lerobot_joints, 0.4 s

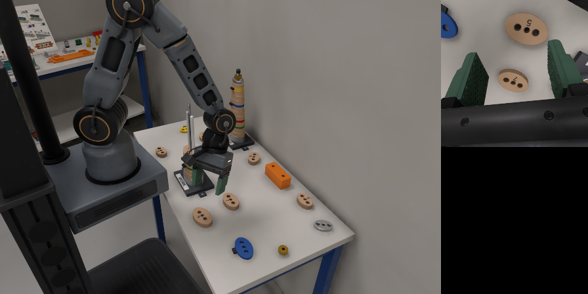R joints 40 18 136 -28 39 -39, 241 -223 134, -30 -12 -94, -38 92 0, 66. Torso joints 476. Base. Camera -155 -781 723, 51 65 -56, 79 -62 0
{"j1.pos": 40.0, "j2.pos": 17.6, "j3.pos": 136.1, "j4.pos": -27.6, "j5.pos": 38.8, "j6.pos": -38.9, "grip.pos": 70, "t1.pos": 475.7, "forward.pos": 0.0, "left.pos": 0.0, "turn_left.pos": 0.0}

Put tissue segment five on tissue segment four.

{"j1.pos": 43.5, "j2.pos": 18.0, "j3.pos": 140.6, "j4.pos": -32.7, "j5.pos": 26.6, "j6.pos": -53.2, "grip.pos": 70, "t1.pos": 475.7, "forward.pos": 0.0, "left.pos": 0.0, "turn_left.pos": 0.0}
